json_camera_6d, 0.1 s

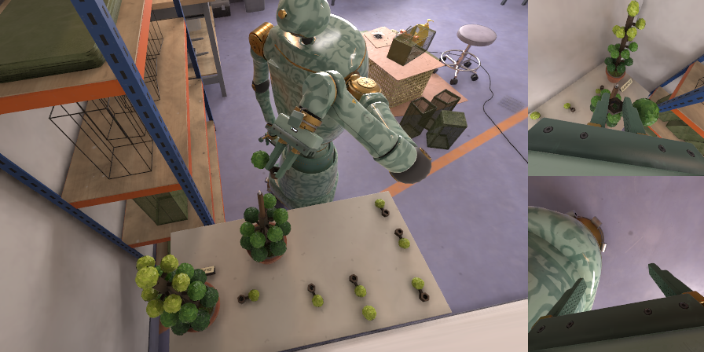R 63 -183 1772, 6 56 83, -64 -61 46, 110. L 27 -16 641, -49 81 31, -69 -58 42, 24. Base. Camera 1715, -5 -55 -83
{"right": {"position": [0.063, -0.183, 1.772], "rotation": [-0.766, 0.555, -0.323, -0.640, -0.614, 0.462], "gripper": 0.110}, "left": {"position": [0.027, -0.016, 0.641], "rotation": [-0.526, 0.007, -0.851, -0.694, -0.582, 0.424], "gripper": 0.024}, "base": [0.000, 0.000, 0.000]}

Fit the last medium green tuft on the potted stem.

{"right": {"position": [0.063, -0.183, 1.772], "rotation": [-0.766, 0.555, -0.323, -0.640, -0.614, 0.462], "gripper": 0.110}, "left": {"position": [0.026, -0.008, 0.637], "rotation": [-0.544, -0.017, -0.839, -0.661, -0.608, 0.440], "gripper": 0.016}, "base": [0.000, 0.000, 0.000]}
